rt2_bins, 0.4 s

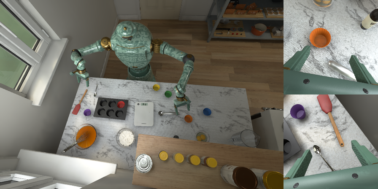R 517 -392 1013, 47 -17 -86, -36 -93 -1, 91. L 671 494 955, 56 26 -79, 44 -90 2, 90. Base. Camera 1008 290 2055, -38 -12 -92, -12 99 -8

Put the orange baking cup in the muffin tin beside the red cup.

0 128 128 128 128 128 128 44 129 152 124 127 127 133 46 128 128 128
